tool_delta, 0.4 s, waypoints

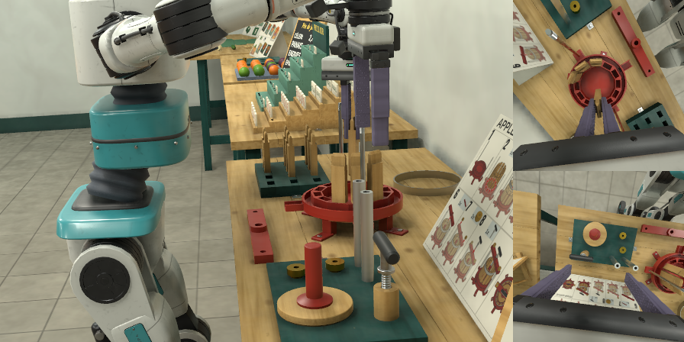R 170 251 1161, 0 100 0, -5 0 100, 128. L 195 352 1590, -1 100 0, -93 -1 36, 15. Base. Camera 554, -1 26 97, 100 5 0

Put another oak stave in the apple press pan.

R500500500500500500500 L526431512502499510485 B500500500
